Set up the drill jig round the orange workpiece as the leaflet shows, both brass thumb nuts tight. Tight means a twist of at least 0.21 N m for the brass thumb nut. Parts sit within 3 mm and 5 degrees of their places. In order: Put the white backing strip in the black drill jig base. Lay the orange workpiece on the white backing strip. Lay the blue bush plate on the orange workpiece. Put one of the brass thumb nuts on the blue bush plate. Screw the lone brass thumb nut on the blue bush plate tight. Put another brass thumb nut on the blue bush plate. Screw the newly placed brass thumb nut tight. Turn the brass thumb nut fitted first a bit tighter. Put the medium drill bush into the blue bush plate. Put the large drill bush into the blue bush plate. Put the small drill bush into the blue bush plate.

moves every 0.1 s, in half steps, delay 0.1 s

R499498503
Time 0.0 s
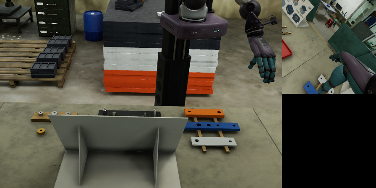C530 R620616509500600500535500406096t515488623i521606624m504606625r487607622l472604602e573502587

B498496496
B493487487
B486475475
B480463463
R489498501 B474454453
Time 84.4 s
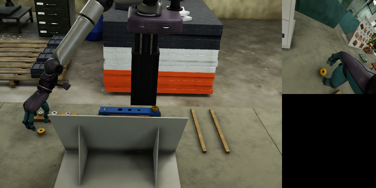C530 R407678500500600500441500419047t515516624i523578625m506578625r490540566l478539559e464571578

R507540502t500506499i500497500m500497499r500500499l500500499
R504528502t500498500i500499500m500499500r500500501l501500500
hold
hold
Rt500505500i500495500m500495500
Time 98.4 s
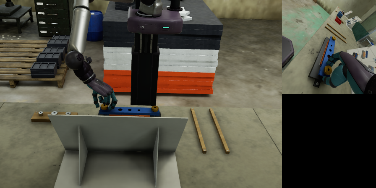C530 R469671529499600499599501510042t515518624i524575625m506575626r490540566l479539560e448571593

R501496499501398499500t500505500i500496501m500495500r500499500l500500499
R501496499503438500500t500505500i500490500m500495500r500499500l500501500
Rt500503500i500495500m500495500r500500501l500500501
R501498501501490501500t500504500i500494500m500495500
Rt500504500i500499500m500495500r500501500
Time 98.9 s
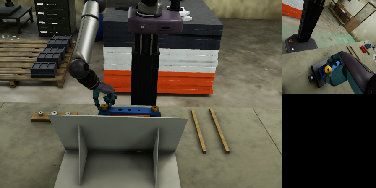C530 R469671528500600500578500562029t515524624i524568626m506569625r490540566l479539560e457574584

Rm500500499
Rt500503499i500497499m500498499l500500499
Rt501510497i499493498m500494497r500500497l500500498
Rt501516495i499490497m500490497l501500497
Rt501517495i498490497r500500497
R501498501500504500500m500490497r500500497l501501497
R501498501500526500500r500500497
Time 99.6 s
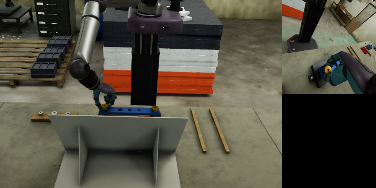C530 R469671529500600500578500563024t515527624i524566625m506567625r490540563l479539557e457574583

R501498501500554500500r500500497l500500498
R500498503500592500500r500500497l500500498
R500498503499624499500
R500498503499644499500r500501497l500501498
R500498503499654499500
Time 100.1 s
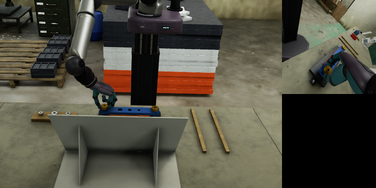C530 R470671529500600500599500514024t515527624i524566625m506567625r491540559l479540554e446569596

R501498501499658499500
R501498501499658499500r499501499l500501498
R503498503499658499500
R503498503500656500500
R503498503499656501500t502518495i499492498m499492497r500501499
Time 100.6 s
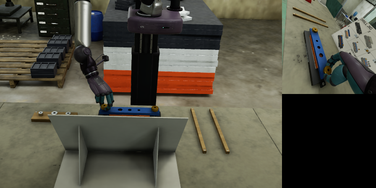C530 R470671529501600501556500417024t515527624i523565625m506566625r490542557l478541551e442553608

R501498501499656501500e587426414
R500498503500658503500e600448399
R500498503500658503500
R500498503501656504500e601492400
R500498503503656503500
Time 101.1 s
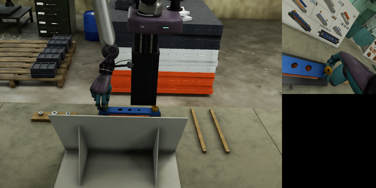C530 R470671528502600499449500414024t514527624i524565625m505566625r490542556l478541551e460542589

R501498501503656503500e568538427
R501498501503656500500
R503500500503656500500
R503500500503656500500
R503500500503656500500
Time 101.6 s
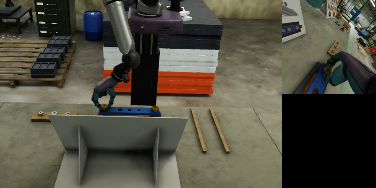C530 R470671528500600499400500508024t515526624i524565625m505566625r490542556l478541551e470552577

R503500500501656499500
R503500500500656497500
R503500500500656497500
R500498500500656497500
R500500500501656499500
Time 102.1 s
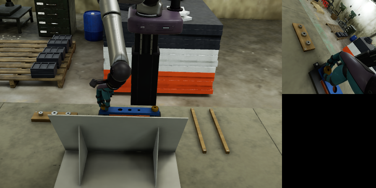C530 R470671528500600499464500593024t515527624i524565625m505566625r490542556l478541551e470569574

R499500501501656499500
R499500501499652499500
R500498503499630499500e428524555
R499498501500602500500e434520558
R500498500500564500500
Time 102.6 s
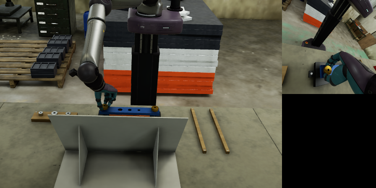C530 R469671529500600500563500577024t515527624i524565625m505567625r490542556l478541551e458577582

hold
hold
R501498501
hold
hold
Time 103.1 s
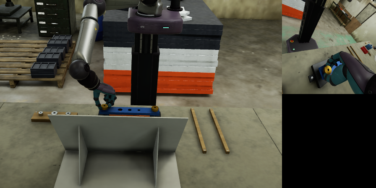C530 R469671528500600500578500563024t515528624i524566625m505567625r490542556l478541551e455578585

hold
Rt501508498i499495499m500496499
Rt499500500i500499500m500499500
Rt500498500i500502500m500502500
Rt500496500i500504500m500504500
hold
Rt500498500
Ri500501500r500499502l500499501
Ri500501500r500499504l500499503
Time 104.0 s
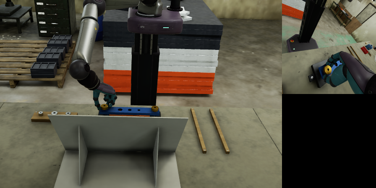C530 R469671528500600500578500563033t515523624i524570626m505571625r490542556l478541551e455578585

R501498501500486500500t500495500i500505500m501504500r500497505l501497504
R501498501500462500500r500499506l501499506
R501500501500428500500l500500504
R503500500500392500500r500501503l500500502
R504500502500364500500r500500502l500500502
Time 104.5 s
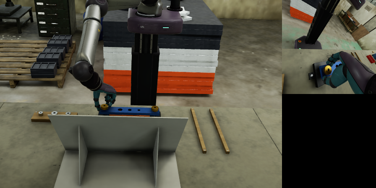C530 R469671528500600499553500585042t515519624i524575626m506575625r490541564l478539557e460578580

R504496502500350500500r500500502
R504496502501344501500
R501496501501342501500l500500501
R503498500500342503500
R501498501500342503500
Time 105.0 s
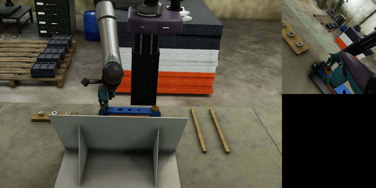C530 R470671528500600500448501586042t515518624i524575626m506575625r490541566l478539559e468568575

R503498503500344503500
R504498504501344501500
R504498504500344500500
R503498506500344500500
R503498506500344500500e466432552
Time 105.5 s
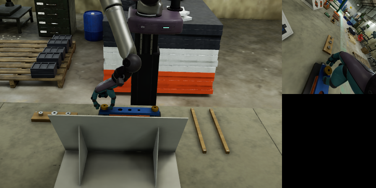C530 R470671528500600500400500490042t515518624i524575626m506575625r490541566l478539559e466551580

R504498507500344500500
R504498507500344500500e439462572
R503498509499344499500e423482585
R501500510500344497500e407506597
R500500508499344499500e403530601
